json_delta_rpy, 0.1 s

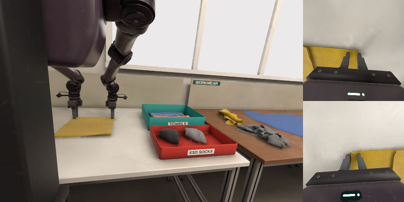R 614 -131 835, 0 0 -100, -100 2 0, 22. L 618 113 836, 0 0 -100, 100 -2 0, 23. Base. Camera -341 -193 1191, 95 -21 -23, -20 -98 7

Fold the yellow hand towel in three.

{"right": {"position": {"x": 0.1, "y": 0.0, "z": 0.0}, "rotation": {"roll": 0.0, "pitch": 0.3, "yaw": 0.0}, "grip": 0.17}, "left": {"position": {"x": -0.2, "y": -0.5, "z": 0.5}, "grip": 0.19}}
